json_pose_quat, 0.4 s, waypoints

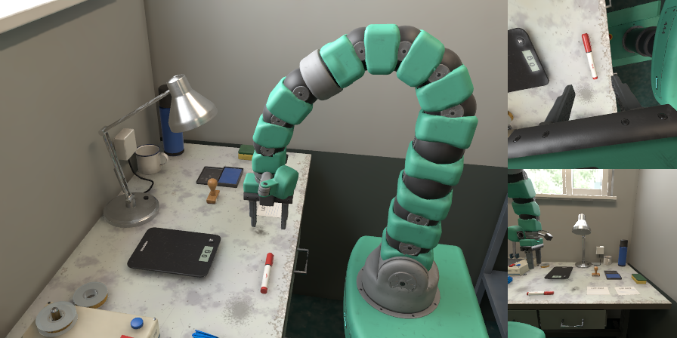R 340 -44 177, -1 0 -100, -100 -3 1, 60. Camera 215 813 840, 16 -84 -51, -98 -18 0
{"arm": {"position": [0.340, -0.044, 0.177], "rotation": [0.004, 0.717, -0.697, -0.002], "gripper": 0.060}}

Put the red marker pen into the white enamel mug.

{"arm": {"position": [0.339, -0.043, 0.171], "rotation": [0.001, 0.718, -0.696, -0.004]}}
